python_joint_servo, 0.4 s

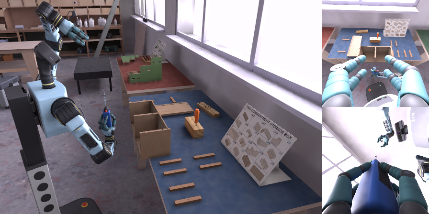R joints 23 19 -74 76 30 112 -42, 332 -67 1059, 0 0 100, -95 -32 0, 15, tips 19 -15 129, 19 16 130, -19 18 130, -19 -17 130. L joints 156 8 -62 72 -73 109 -29, 267 -40 1521, 69 -27 -67, -36 -93 1, 40, tips 19 28 131, 19 -28 131, -19 -28 131, -19 28 131. Torso joints 731. Base. Camera -152 -1317 1735, 53 73 -43, 81 -59 -1
right.servo_j([0.407, 0.326, -1.287, 1.330, 0.521, 1.949, -0.735])
right.gripper.move(0.015)
right.move_thumb(0.019, -0.015, 0.129)
right.move_index(0.019, 0.016, 0.130)
right.move_middle(-0.019, 0.018, 0.130)
right.move_ring(-0.019, -0.017, 0.130)
left.servo_j([2.727, 0.144, -1.089, 1.264, -1.269, 1.898, -0.505])
left.gripper.move(0.040)
left.move_thumb(0.019, 0.028, 0.131)
left.move_index(0.019, -0.028, 0.131)
left.move_middle(-0.019, -0.028, 0.131)
left.move_ring(-0.019, 0.028, 0.131)
torso.move(0.731)
base.move(0.000, 0.000, 0.000)

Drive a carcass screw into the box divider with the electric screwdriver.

right.servo_j([0.404, 0.323, -1.285, 1.322, 0.519, 1.954, -0.731])
right.gripper.move(0.000)
right.move_thumb(0.017, 0.020, 0.106)
right.move_index(0.021, -0.035, 0.074)
right.move_middle(-0.017, -0.033, 0.071)
right.move_ring(-0.017, 0.036, 0.070)
left.servo_j([2.722, 0.150, -1.090, 1.279, -1.268, 1.894, -0.497])
torso.move(0.688)
